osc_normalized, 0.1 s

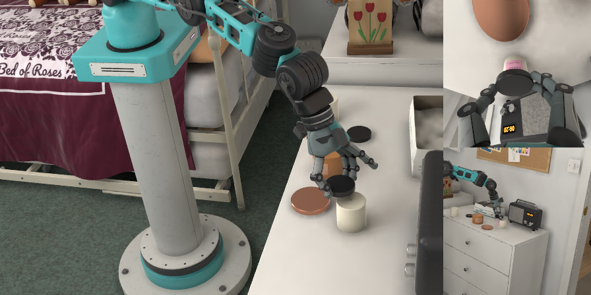R 647 -433 93, 32 -18 -93, 57 82 3, 53, tips 0 -38 122, 19 27 123, 0 30 123, -19 73 119. Camera 802 -1330 825, -33 76 -56, 94 31 -14

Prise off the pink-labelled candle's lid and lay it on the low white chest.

[-0.040, -0.044, 0.002, 0.005, -0.004, -0.006, 0.27, 0.000, 0.000, 0.000, 0.000, 0.000, 0.000, 0.000, 0.000, 0.000, 0.000, 0.000, 0.000]
